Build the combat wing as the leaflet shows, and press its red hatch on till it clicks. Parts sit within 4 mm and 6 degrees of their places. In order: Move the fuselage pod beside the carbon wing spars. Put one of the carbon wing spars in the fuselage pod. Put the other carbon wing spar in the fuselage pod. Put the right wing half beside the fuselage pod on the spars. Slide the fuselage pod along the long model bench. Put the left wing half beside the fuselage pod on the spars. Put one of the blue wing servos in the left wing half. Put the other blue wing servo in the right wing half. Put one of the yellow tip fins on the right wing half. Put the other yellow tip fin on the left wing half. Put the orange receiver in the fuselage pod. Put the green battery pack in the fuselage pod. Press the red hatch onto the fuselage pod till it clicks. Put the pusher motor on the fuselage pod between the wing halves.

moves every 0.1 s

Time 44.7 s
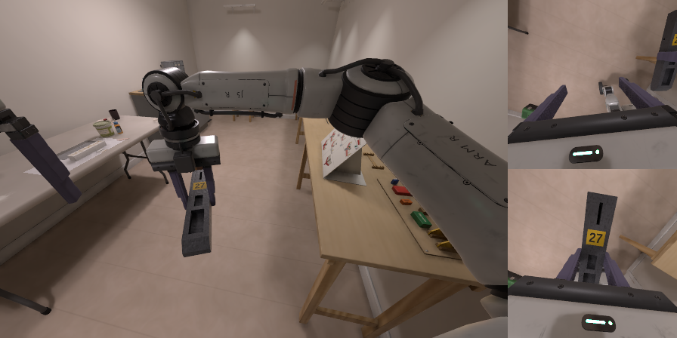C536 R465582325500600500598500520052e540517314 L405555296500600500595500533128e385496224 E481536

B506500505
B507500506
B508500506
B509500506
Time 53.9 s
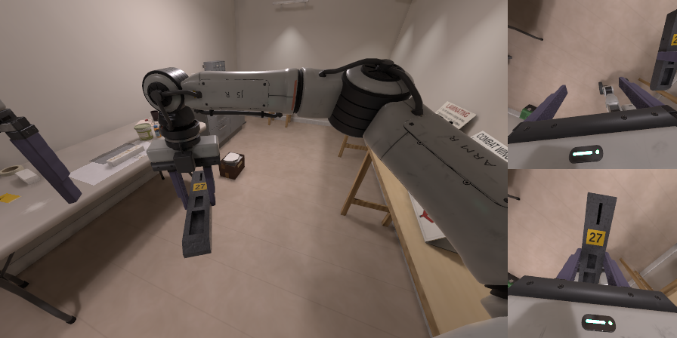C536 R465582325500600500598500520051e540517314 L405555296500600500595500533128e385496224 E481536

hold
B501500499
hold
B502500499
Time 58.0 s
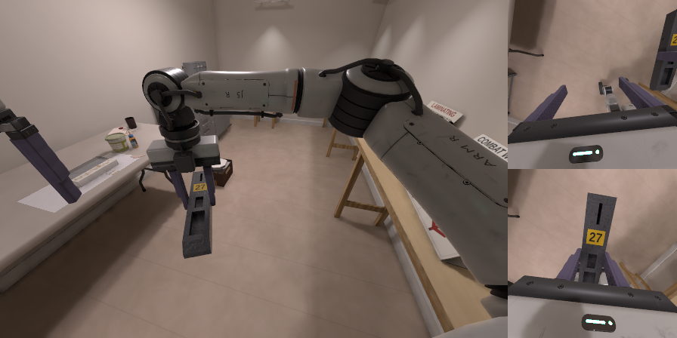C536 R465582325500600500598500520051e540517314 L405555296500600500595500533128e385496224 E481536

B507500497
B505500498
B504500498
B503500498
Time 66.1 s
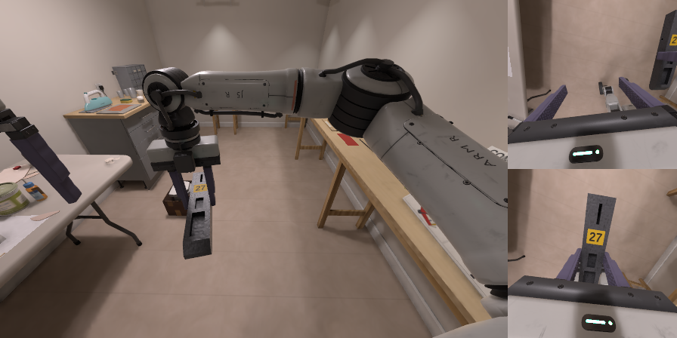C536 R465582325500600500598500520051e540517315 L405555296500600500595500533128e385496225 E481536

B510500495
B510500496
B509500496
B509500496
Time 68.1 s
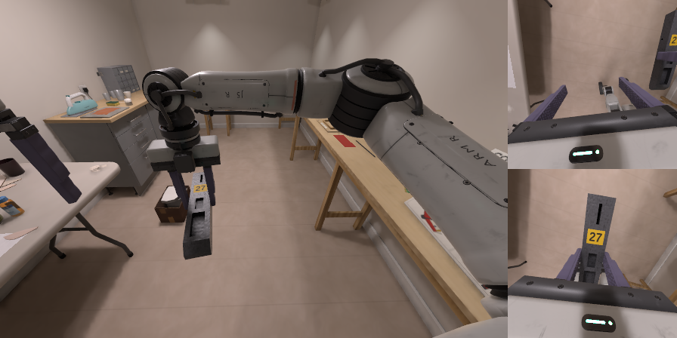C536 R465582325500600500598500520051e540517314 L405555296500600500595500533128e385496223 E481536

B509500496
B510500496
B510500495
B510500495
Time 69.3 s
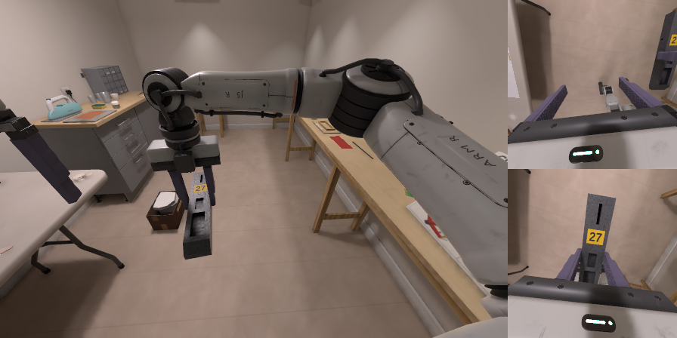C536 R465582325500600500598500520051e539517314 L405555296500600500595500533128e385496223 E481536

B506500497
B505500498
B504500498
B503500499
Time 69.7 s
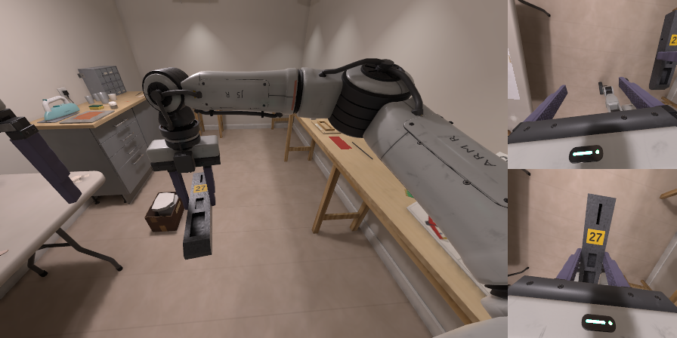C536 R465582325500600500598500520051e539517314 L405555296500600500595500533128e385496224 E481536

hold
hold
B501500499
B503500498
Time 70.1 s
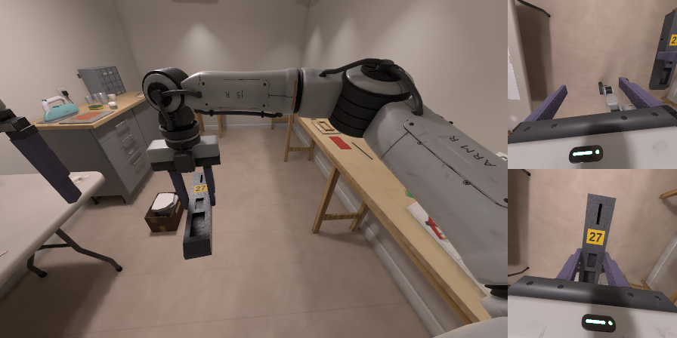C536 R465582325500600500598500520051e540517315 L405555296500600500595500533128e385496224 E481536

B504500498
B505500498
B507500497
B508500496
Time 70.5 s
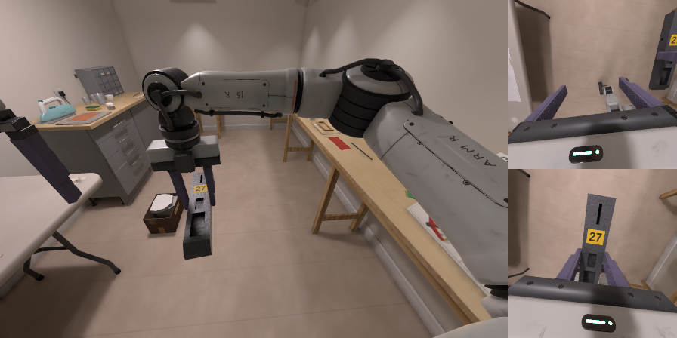C536 R465582325500600500598500520051e539517314 L405555296500600500595500533128e385496224 E481536

B508500496
B509500496
B510500496
B510500495
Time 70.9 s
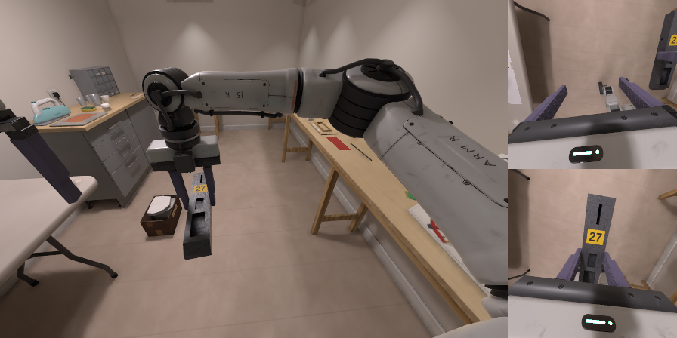C536 R465582325500600500598500520051e540517314 L405555296500600500595500533128e386496223 E481536

B510500495
B510500495
B510500496
B510500496
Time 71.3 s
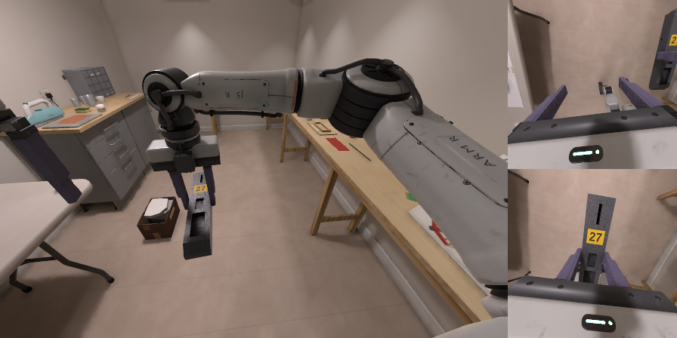C536 R465582325500600500598500520051e540517314 L405555296500600500595500533128e386496223 E481536

B509500496
B508500496
B507500497
B505500497
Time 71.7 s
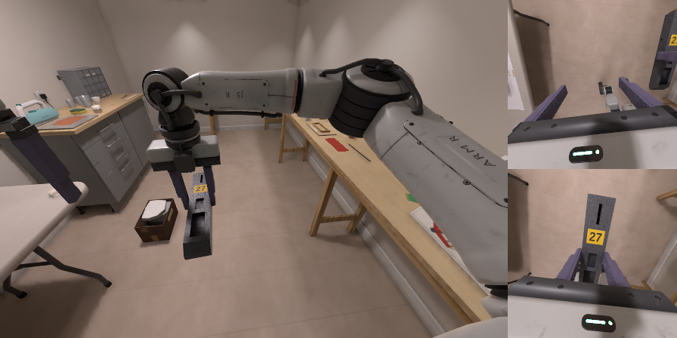C536 R465582325500600500598500520051e540517314 L405555296500600500595500533128e385496224 E481536

B504500498
B503500499
hold
B501500499
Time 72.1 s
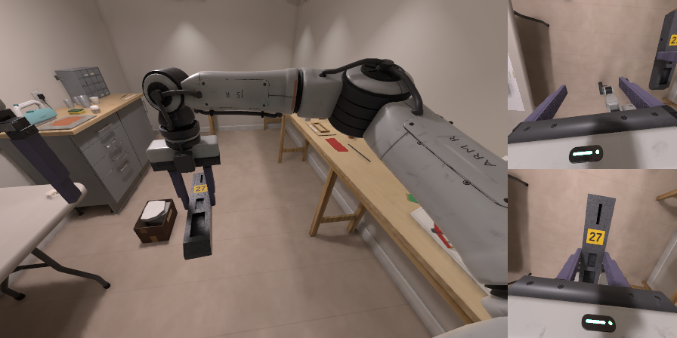C536 R465582325500600500598500520051e540517314 L405555296500600500595500533128e385496224 E481536

hold
B502500499
B504500498
B505500498
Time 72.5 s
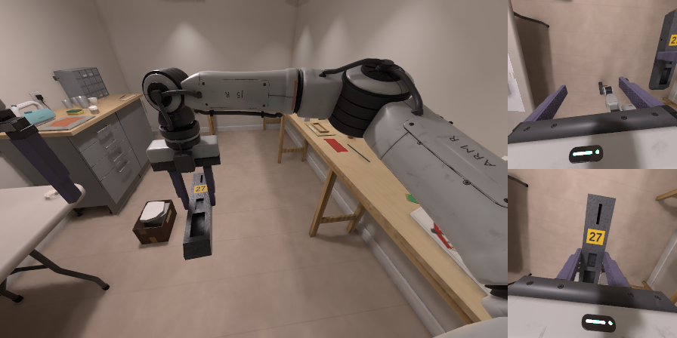C536 R465582325500600500598500520051e539517314 L405555296500600500595500533128e385496224 E481536

B506500498
B507500497
B508500496
B508500496
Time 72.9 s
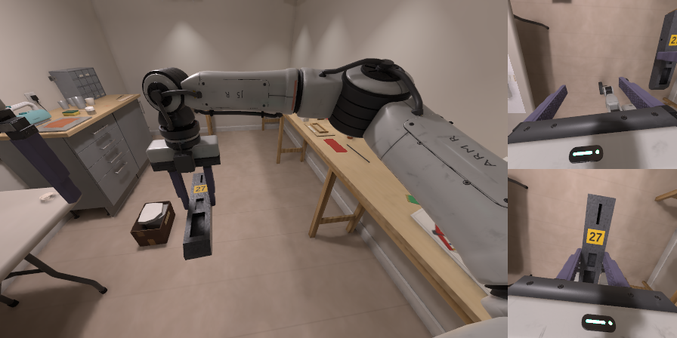C536 R465582325500600500598500520051e539517314 L405555296500600500595500533128e385496223 E481536

B509500496
B509500496
B510499495
B510499495
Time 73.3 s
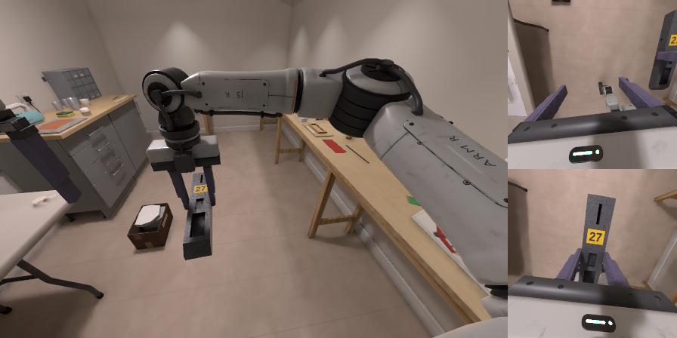C536 R465582325500600500598500520052e539517314 L405555296500600500595500533128e386496223 E481536

B511500495
B511500495
B510500495
B509500496
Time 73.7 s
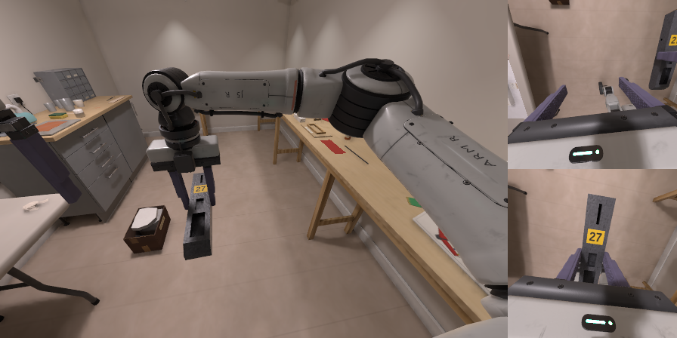C536 R465582325500600500598500520051e540517314 L405555296500600500595500533128e386496223 E481536

B509500496
B509500496
B509500496
B508500496
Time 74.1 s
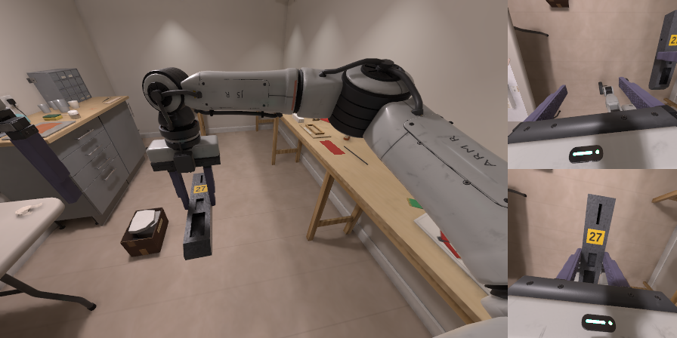C536 R465582325500600500598500520051e540517314 L405555296500600500595500533128e386496223 E481536

B506500497
B505500498
B504500498
B503500498
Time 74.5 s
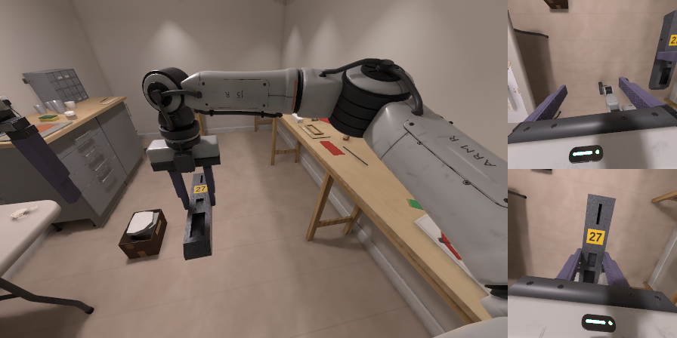C536 R465582325500600500598500520051e540517314 L405555296500600500595500533128e385496224 E481536

hold
hold
hold
B501500500
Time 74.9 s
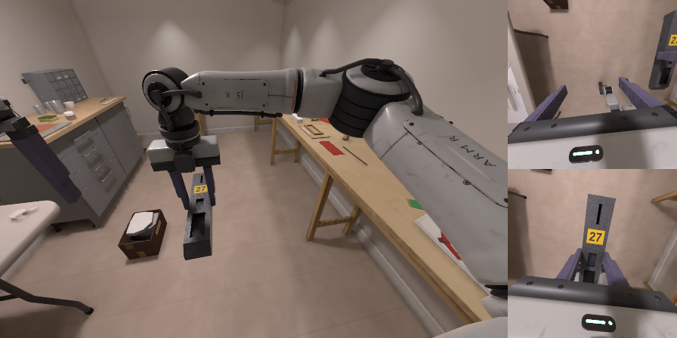C536 R465582325500600500598500520051e539517314 L405555296500600500595500533128e385496224 E481536

hold
B502500499
B502500499
B503500499
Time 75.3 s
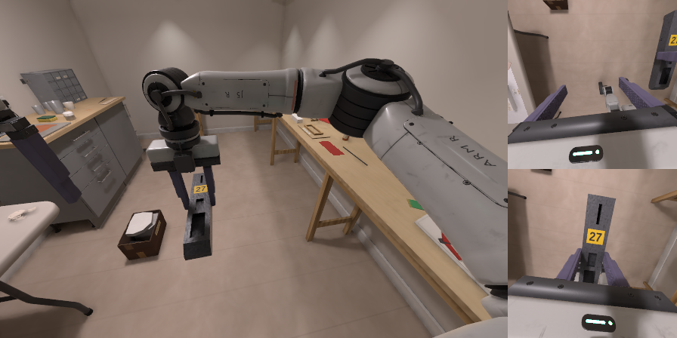C536 R465582325500600500598500520051e540517314 L405555296500600500595500533128e385496224 E481536

B503500499
B503500499
B503500498
B504500498
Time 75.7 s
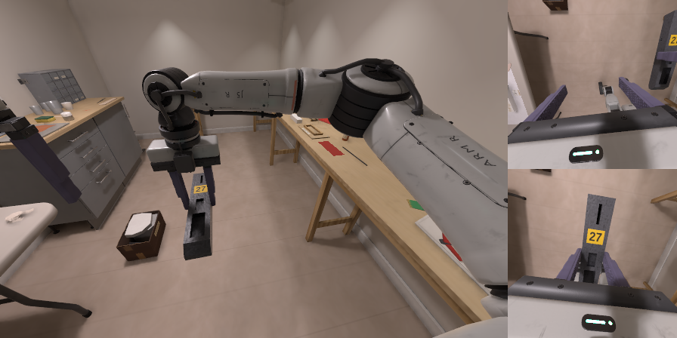C536 R465582325500600500598500520051e539517314 L405555296500600500595500533128e385496224 E481536

B504500498
B505500498
B505500498
B506500497
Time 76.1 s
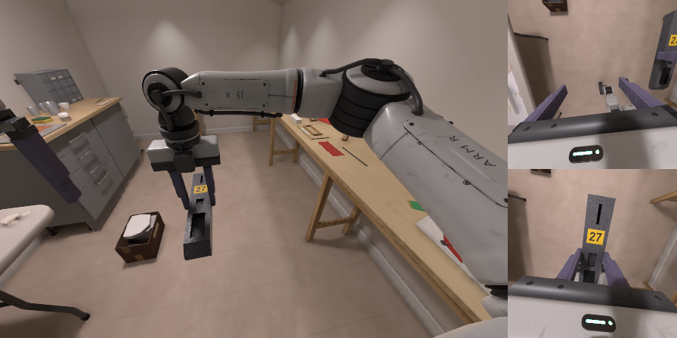C536 R465582325500600500598500520051e539517314 L405555296500600500595500533128e385496224 E481536

B506500497
B506500497
B506500497
B507500497
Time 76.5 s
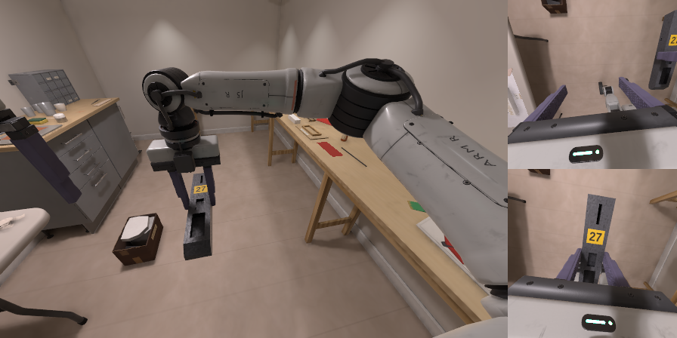C536 R465582325500600500598500520051e540517314 L405555296500600500595500533128e385496224 E481536

B508500497
B508500496
B508500496
B509500496
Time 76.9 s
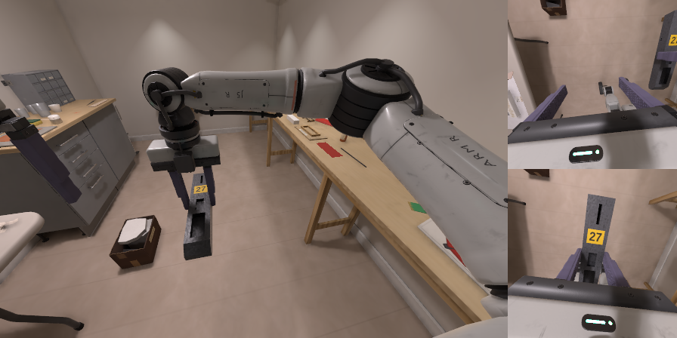C536 R465582325500600500598500520051e540517314 L405555296500600500595500533128e385496223 E481536

B509500496
B509500496
B509500496
B510500495
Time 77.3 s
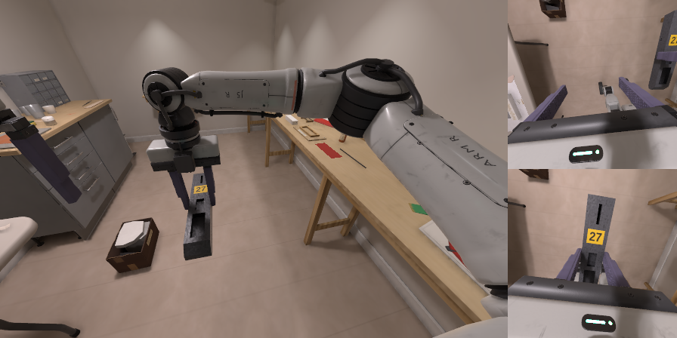C536 R465582325500600500598500520051e539517314 L405555296500600500595500533128e385496223 E481536

B511500495
B511500495
B511500495
B511500495
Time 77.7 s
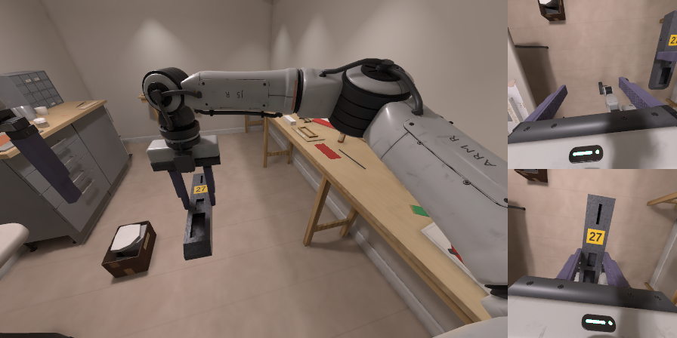C536 R465582325500600500598500520051e540517314 L405555296500600500595500533128e386496223 E481536

B511500495
B512500494
B512500494
B513500494
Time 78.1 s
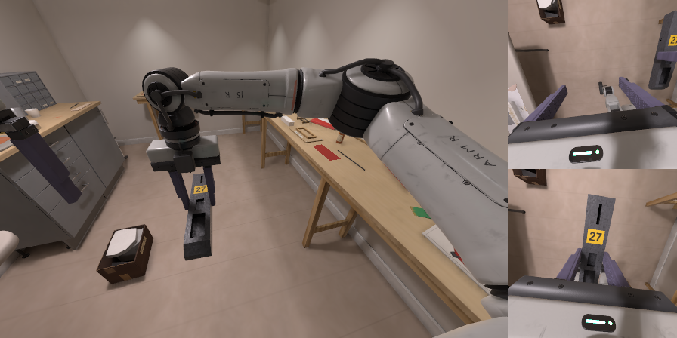C536 R465582325500600500598500520051e540517314 L405555296500600500595500533128e385496224 E481536

B513500494
B513500494
B513500494
B514500494
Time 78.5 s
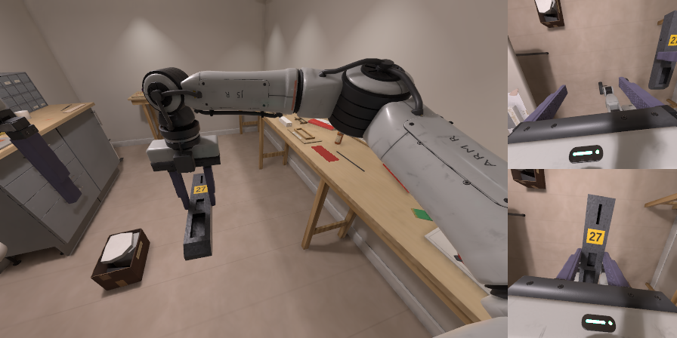C536 R465582325500600500598500520051e540517314 L405555296500600500595500533128e386496223 E481536

B514500494
B514500493
B514500493
B515500493
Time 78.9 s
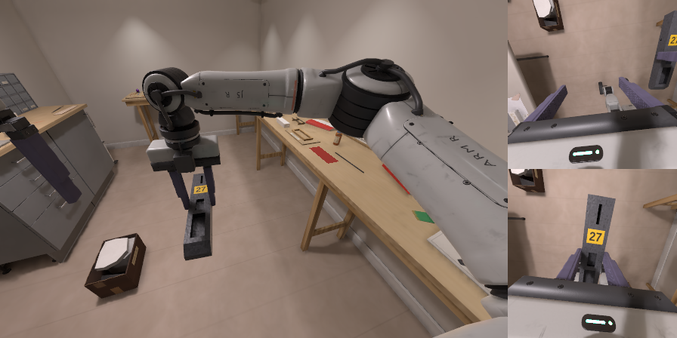C536 R465582325500600500598500520051e539517314 L405555296500600500595500533128e386496223 E481536

B515499493
B515499493
B515500493
B516500493
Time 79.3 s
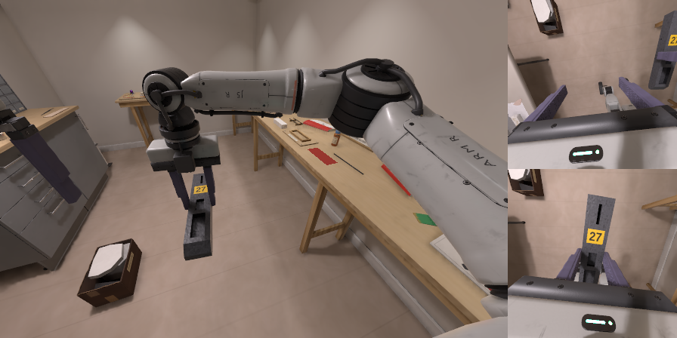C536 R465582325500600500598500520051e539517314 L405555296500600500595500533128e386496223 E481536

B516500493
B516500493
B516500492
B516500492
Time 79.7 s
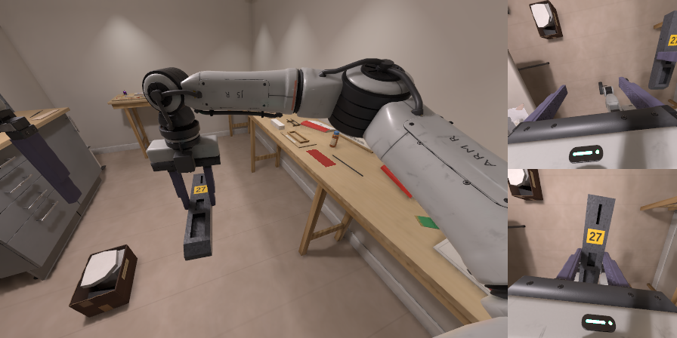C536 R465582325500600500598500520051e539517314 L405555296500600500595500533128e386496223 E481536

B516500492
B517500493
B517500493
B517500492
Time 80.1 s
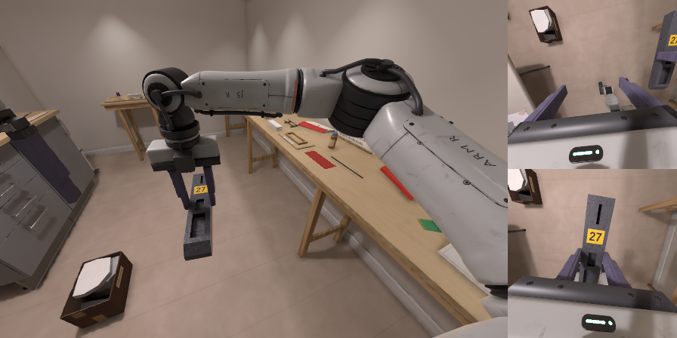C536 R465582325500600500598500520051e540517314 L405555296500600500595500533128e386496223 E481536

B517500492
B517500492
B517500492
B517500492
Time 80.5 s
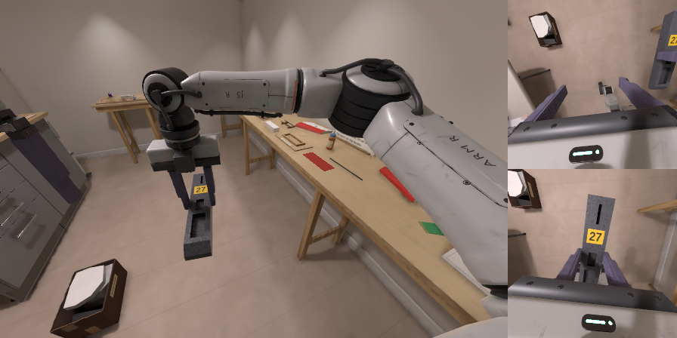C536 R465582325500600500598500520051e540517314 L405555296500600500595500533128e386496223 E481536

B517500492
B518499492
B518499492
B518500492
